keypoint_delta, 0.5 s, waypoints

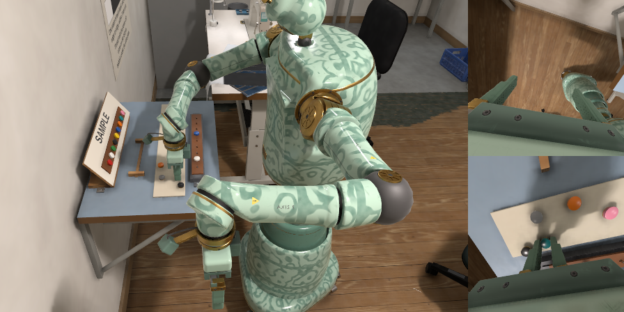R -156 839 910, 1 100 1, -9 -1 100, 19. L -15 656 421, 0 100 0, -12 0 99, 110. Base. Camera 1712, 2 64 77, 100 -3 0

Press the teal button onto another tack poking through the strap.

R502474510497501518500501481 L500500500 B500500500
